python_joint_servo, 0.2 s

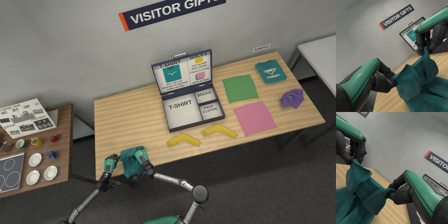R joints 102 53 -93 112 9 -41 84, 659 -83 959, 63 23 -74, 70 24 67, 0, tips 16 38 125, 23 52 126, 6 52 127, -13 47 122, -28 49 109. L joints 82 50 -71 113 13 -43 67, 652 70 960, 62 -25 -74, -69 26 -67, 1, tips 15 -37 125, 22 -52 126, 4 -54 127, -13 -47 122, -27 -49 109. Torso joints 159. Base. Camera 184 -420 2270, 48 4 -87, -21 -97 -16
right.servo_j([1.775, 0.918, -1.627, 1.963, 0.163, -0.712, 1.459])
right.gripper.move(0.000)
right.move_thumb(0.016, 0.038, 0.125)
right.move_index(0.023, 0.052, 0.126)
right.move_middle(0.006, 0.052, 0.127)
right.move_ring(-0.013, 0.047, 0.122)
right.move_little(-0.028, 0.049, 0.109)
left.servo_j([1.429, 0.873, -1.235, 1.973, 0.226, -0.743, 1.163])
left.gripper.move(0.001)
left.move_thumb(0.015, -0.037, 0.125)
left.move_index(0.022, -0.052, 0.126)
left.move_middle(0.004, -0.054, 0.127)
left.move_ring(-0.013, -0.047, 0.122)
left.move_little(-0.027, -0.049, 0.109)
torso.move(0.159)
base.move(0.000, 0.000, 0.000)

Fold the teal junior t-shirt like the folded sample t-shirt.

right.servo_j([1.674, 0.954, -1.596, 2.036, -0.043, -0.754, 1.572])
right.move_thumb(0.019, 0.071, 0.108)
right.move_index(0.019, 0.032, 0.117)
right.move_middle(0.005, 0.040, 0.120)
right.move_little(-0.028, 0.050, 0.109)
left.servo_j([1.337, 0.902, -1.223, 2.046, 0.013, -0.754, 1.297])
left.gripper.move(0.000)
left.move_thumb(0.019, -0.071, 0.109)
left.move_index(0.019, -0.030, 0.116)
left.move_middle(0.005, -0.041, 0.121)
left.move_little(-0.028, -0.049, 0.109)
